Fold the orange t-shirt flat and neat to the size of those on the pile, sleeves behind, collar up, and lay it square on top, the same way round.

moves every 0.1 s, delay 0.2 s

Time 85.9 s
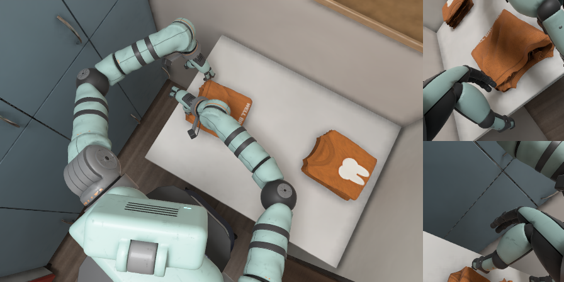C577 R475770344476596514435473571060t513503604i518575605m504576605e544722264 L488769371478597513412474541060t512497604i518425605m504424605e415730344

R500493497500501500500
L500497498
R500499498
L500498499
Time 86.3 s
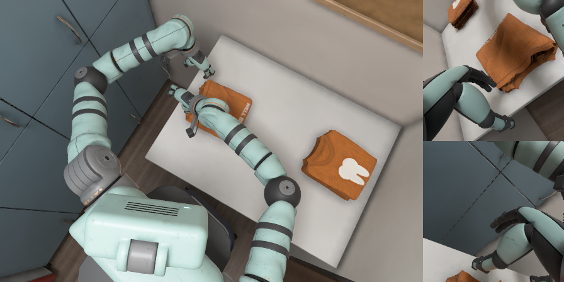C577 R474767344476596514436474573060t513503604i518575605m504576605e545718265 L488767372479597512411476540060t512497604i518425605m504424605e415730345

Rt500504500i500497500m500497500 Lt500496500i500503500m500503500
R503498497500502500500t500509500i500492500m500492500 L500497499500497499500t500490500i500509500m500508500
R507497496499503500500t500513500i500488500m500488500 L501497499500494498500t500487500i500512500m500512500
R509497495499504500500t500512500i500488500m500488500 L502497499500492497500t500488500i500511500m500512500
R510497495499505500500t500504500i500498500m500499500 L501497499500491497500t500496500i500502500m500501500e497507496
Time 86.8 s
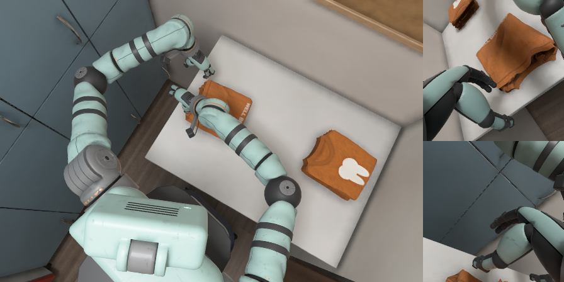C577 R475767344476596514438474574050t513508604i518570605m504571605e547718265 L489766372480597511410477537050t512492604i518430605m504429605e414730344

R512496495498505500500t501514498i499491499m500496499 L501497499500490496500t501486497i500509498m500504499
R513496495498505500500t500502500i500498500m500497500 L502497499500490496500t500499500i500502500m500503500
R514496496498506499500t500506499i500494499m500496499 L503497499500489496500t501493499i500506499m500504499
R515497496498507499500t501515496i500488497m500492499 L503497499500487495500t501485496i499512497m500508498
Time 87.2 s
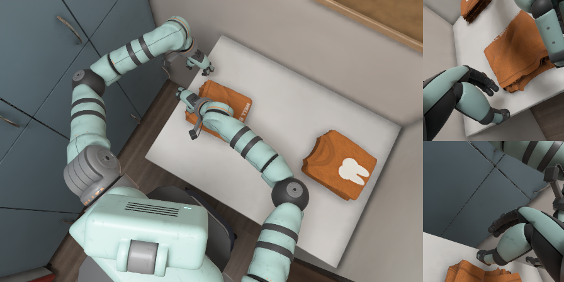C577 R481766342477597513443476579030t513520604i518561605m504564605e551716263 L489766372484598508404482524029t513479603i518440605m504436605e412732343

R516497495498507500500t499497500i500501500m500499500 L503497498500486494500t500499500i500501500m500501500
R517497496498508500500t499494501m500501501 L504497498500486494500t499507501i500495501m500499501
R517497497498508500500 L504498498500486495500t499511503
R518497497497508500500t500495501 L504498497499486496500
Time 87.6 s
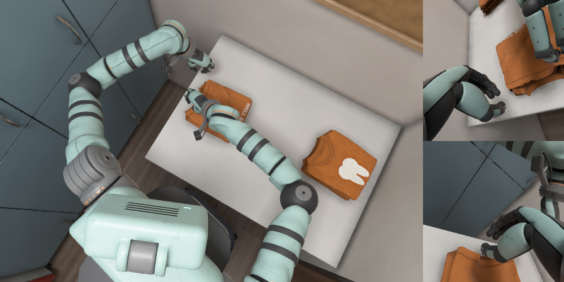C577 R487765341479597512452479585018t513526603i518555604m504558604e556715261 L491765372490599505401490504016t513472602i517446604m504442604e409734341

R518498498497509500500 L505499497498488497500
R518498499498509499500 L506499497498489498500
R519498499497509499500 L507499496498489499500
R519498500496510500500 L508499496498489500500
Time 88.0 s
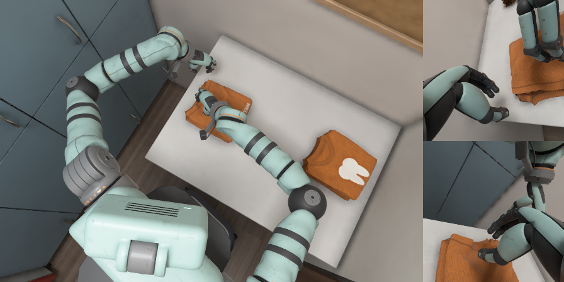C577 R495765340481598511464482592030t513518604i518560605m504561605e560714258 L493765371495600501401495484030t512482605i518439605m504440605e408735340

R519498502496511500500e504494499 L509499495498489500500
R521498504496511500500e503493500 L509499495498489499500
R522499505496511500500 L509499495498489499500
R522499506496511500500 L509499495498489499500
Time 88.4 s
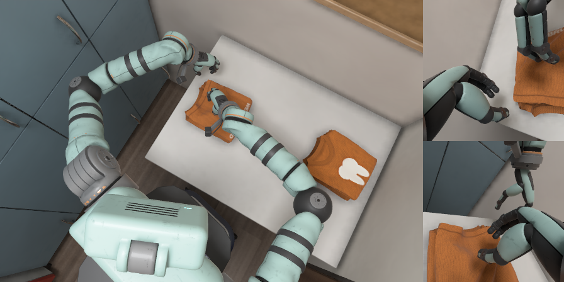C577 R504765341483598508479488597030t513518604i518560605m504561605e563712257 L497766370495600497406494467030t512482605i518439605m504440605e410736340

R522500507496511500500 L508500495498489499500
R522500508496511500500 L508500495498489499500
R521500509496510500500 L507500495498489499500
R519500509496510500500 L506501495498489499500e508507498
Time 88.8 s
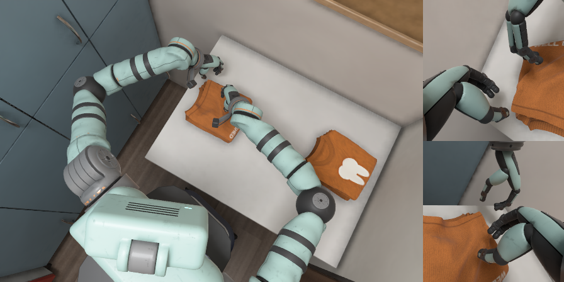C577 R514766345483598505496495600030t513518604i518560605m504561605e563711258 L501766368497600492413494452030t512482605i518439605m504440605e413737340

R517501508496510500500 L505501496498490499500
R516501506497510500500 L504501497498491499500
R514501505497510500500 L503501497498493500500
R512501504497509500500 L503502497499495500500
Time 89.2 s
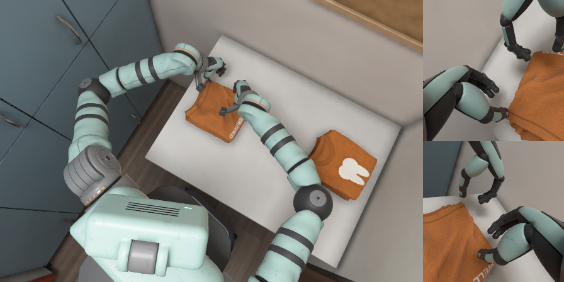C577 R523766349483599501511501599030t513518604i518560605m504561605e560710259 L504768366500599489421493438030t512482605i518439605m504440605e415739340

R509501503497508500500 L502504498500497501500
R508502502497507499500 L501506498500498501500
R506505501498506500500 L502506497
R505507501499504500500 L502506497500498500500
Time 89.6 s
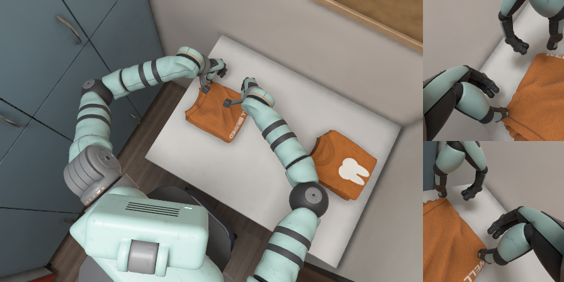C577 R528768351483598498524506597030t513518604i518560605m504561605e557710261 L505770366500599487426492433030t512482605i518439605m504440605e417741339

R504509500499503500500 L501506498
R503511499499503500500 L500506499500499501500
R502511499499502500500 L500505499499499501500
R501508499500502500500 L500503498499499500500
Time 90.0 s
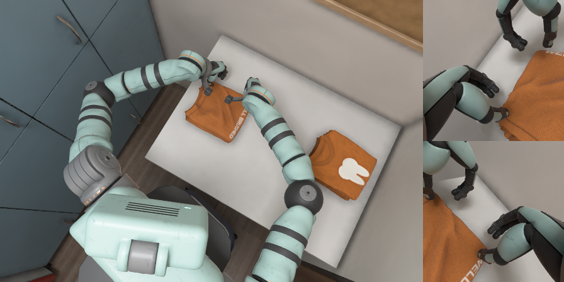C577 R530772352482598497530509595030t513518604i518560605m504561605e555712262 L505773365500599487428491432030t512482605i518439605m504440605e417742338

R501503499 L500501498500499500500
R500500498500500500500
hold
R500498498
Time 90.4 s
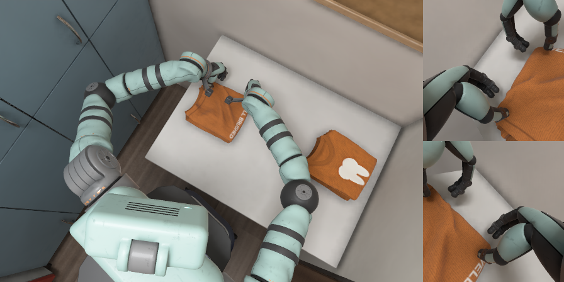C577 R531776352482598496533509594030t513518604i518560605m504561605e554714262 L505775365500599486429490430030t512482605i518439605m504440605e418743338

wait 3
R501498498
hold
R500498498
hold
